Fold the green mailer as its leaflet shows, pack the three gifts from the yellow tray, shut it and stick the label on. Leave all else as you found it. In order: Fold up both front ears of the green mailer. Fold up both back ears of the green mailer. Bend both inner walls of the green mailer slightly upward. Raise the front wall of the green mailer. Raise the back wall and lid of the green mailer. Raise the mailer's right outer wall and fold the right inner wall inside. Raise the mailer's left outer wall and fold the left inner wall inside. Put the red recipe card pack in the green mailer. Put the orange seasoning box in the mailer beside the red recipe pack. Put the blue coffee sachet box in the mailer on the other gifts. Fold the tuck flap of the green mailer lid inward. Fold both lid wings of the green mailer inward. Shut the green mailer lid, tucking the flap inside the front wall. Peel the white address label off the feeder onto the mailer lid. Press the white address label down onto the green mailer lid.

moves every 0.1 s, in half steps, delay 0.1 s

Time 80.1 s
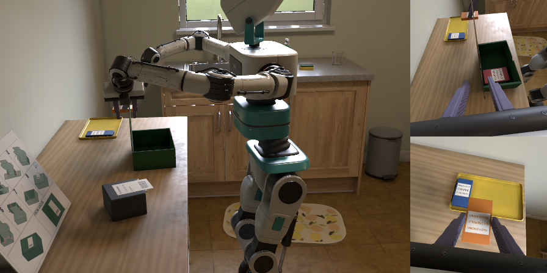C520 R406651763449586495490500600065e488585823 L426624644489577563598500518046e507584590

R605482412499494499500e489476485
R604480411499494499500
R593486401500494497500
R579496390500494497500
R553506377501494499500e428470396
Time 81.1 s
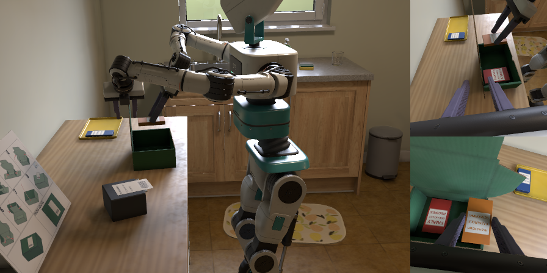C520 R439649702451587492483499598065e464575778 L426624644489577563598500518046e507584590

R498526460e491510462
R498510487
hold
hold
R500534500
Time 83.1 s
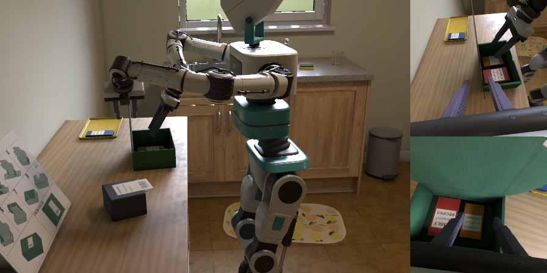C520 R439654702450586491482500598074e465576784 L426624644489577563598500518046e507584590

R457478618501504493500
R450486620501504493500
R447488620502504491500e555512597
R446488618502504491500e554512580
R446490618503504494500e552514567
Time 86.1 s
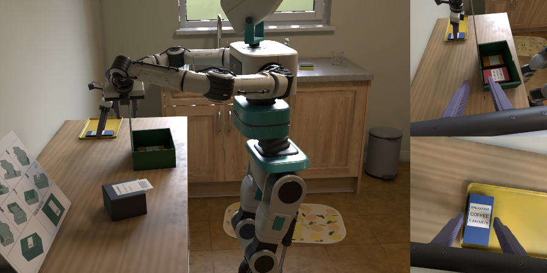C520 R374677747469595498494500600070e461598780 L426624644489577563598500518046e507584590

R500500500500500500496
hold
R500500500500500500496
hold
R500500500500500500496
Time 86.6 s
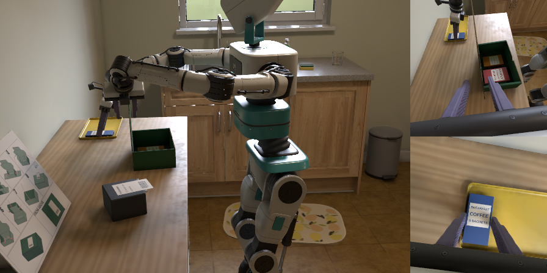C520 R374677747469595498494500600061e461598780 L426624644489577563598500518046e507584590

hold
R500484500500500500496
R500448500
R513418504500500500506
R547414508500498500500
R579426515500496500500e534442588
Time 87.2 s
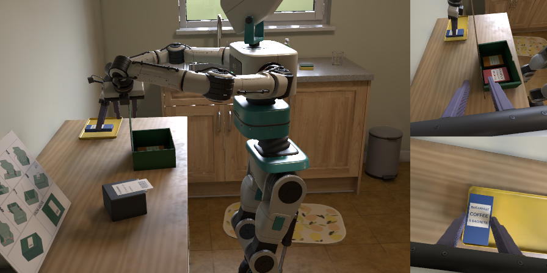C520 R376664747469595498493500600060e464589787 L426624644489577563598500518046e507584590

R604444517499496499500e545450596
R621460510500496497500e551464590
R630470500500494497500e550474576
R633470491
R632470483500496497500
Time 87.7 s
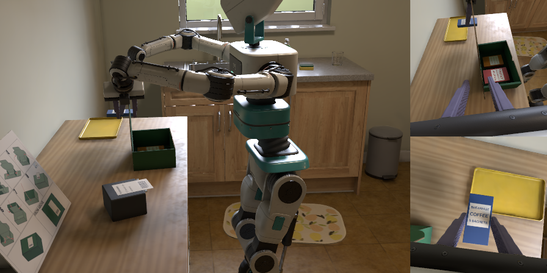C520 R407651749468595496489500599060e478580810 L426624644489577563598500518046e507584590

R629472472500496497500
R612484443501494496500e503478494
R591496413501494496500e474472457
R559510386500494497500e451474420
R531518371e440480394
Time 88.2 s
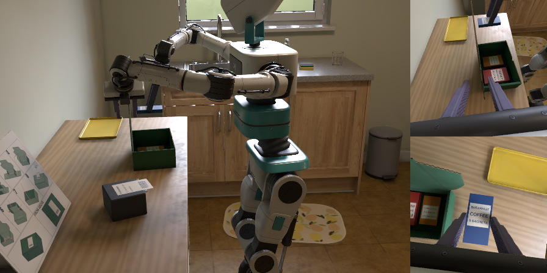C520 R436646733469595496485499599060e476574805 L426624644489577563598500518046e507584590

R518516365499496499500e444484378
R515510365
R514508366
R511508372
R508520399
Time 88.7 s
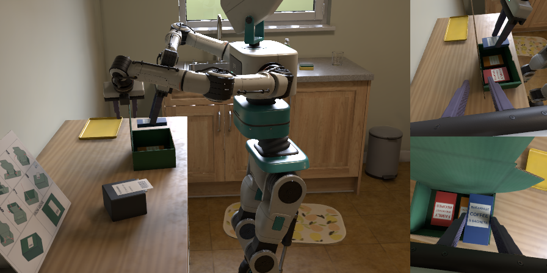C520 R441649697470595495483499599060e464572770 L426624644489577563598500518046e507584590

R504530430e494512432
R499522466
hold
R499500501
hold
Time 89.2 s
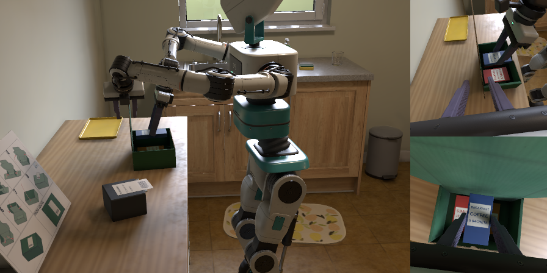C520 R441654684470595495483500598060e463574761 L426624644489577563598500518046e507584590

R500504500
R497528500
R496556499
R496568499
R497564500
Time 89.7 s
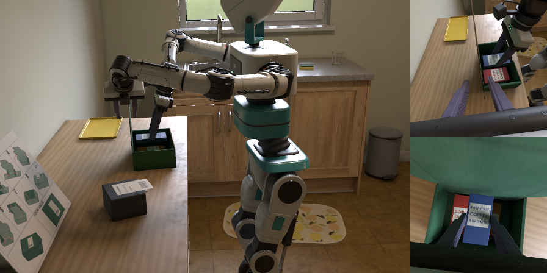C520 R441662684470595495483500598060e462580760 L426624644489577563598500518046e507584590

R497550500
R499534499500500500510
R500516500500500500509
R500504500
hold
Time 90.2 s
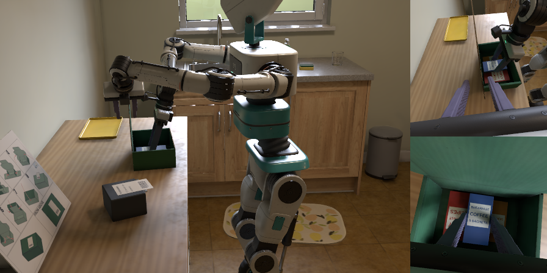C520 R440672684470595495483500598062e461585759 L426624644489577563598500518046e507584590

hold
hold
R500494500
R500464500e504474504
R502430504499502499496e508458515
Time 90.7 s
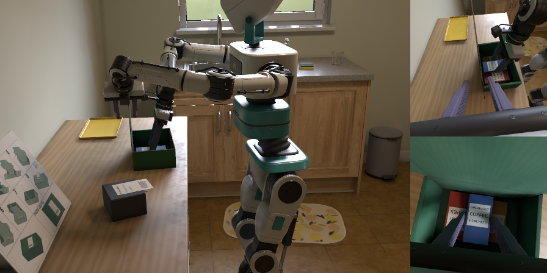C520 R440669684470595495483500598069e461582759 L426624644489577563598500518046e507584590

R508414518491512486500e508462545
R516414533480524471496e506478576
R519422547471534457500e509496603
R521430554465540449496
R517434556464542445500
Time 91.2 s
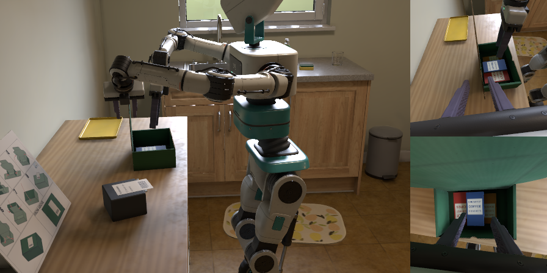C520 R444647694495597478510522597057e464578781 L426624644489577563598500518046e507584590

R509432555464542445496
R498432555465542446500
R488430557465544446496
R478428556464544445500
R471428555464542445496
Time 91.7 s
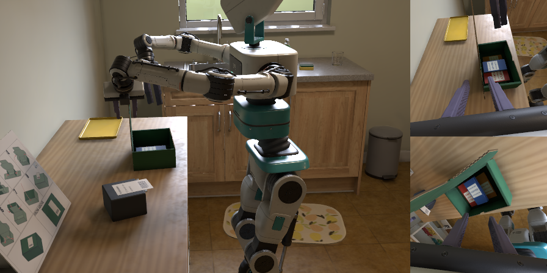C520 R443627709524578442562534571049e473587806 L426624644489577563598500518046e507584590

R464432548465542446500e530524547
R455436540464542448500e523522534
R431446519464542448500e505536510
R409460498465540449500e484556482 Le500504500
R410474486471534457500e479560470
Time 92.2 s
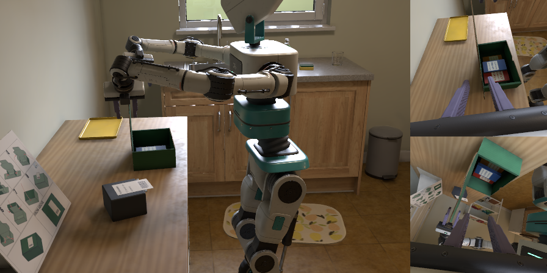C520 R426611718524539411595512530045e476597812 L426624644489577563598500518046e507584590

R427484482479526470500e482550470
R460492488488514484500
hold
R499500499
hold
R501502496 L503502500
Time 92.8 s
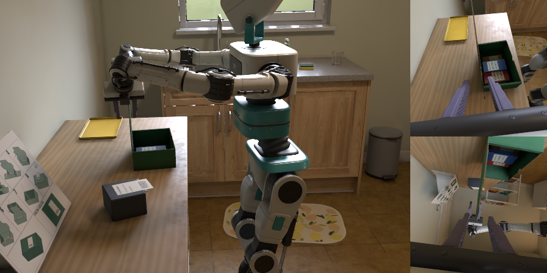C520 R416609715517526405598500518045e473604807 L426624644489577563598500518046e507584590

R505506480 L511516500
R508510461e495522487 L520534499
R510514444e491532478 L514560505
R511518434e490530475 L502578513
R510516442 L495580517
